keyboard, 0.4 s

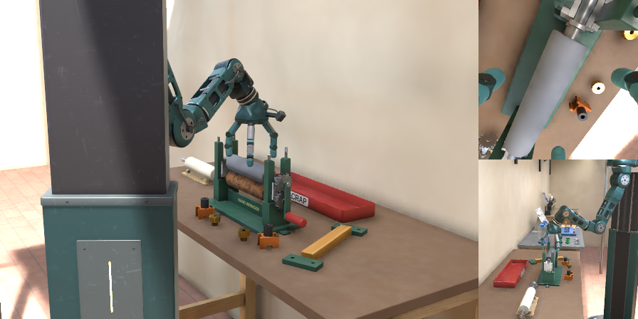R 35 386 1644, -1 100 0, -89 -1 -46, 125, tips 0 -71 153, 61 35 153, -62 36 153. Base. Camera 574, 0 24 97, 100 -1 0

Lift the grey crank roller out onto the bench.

> d9 f38 w1 q3
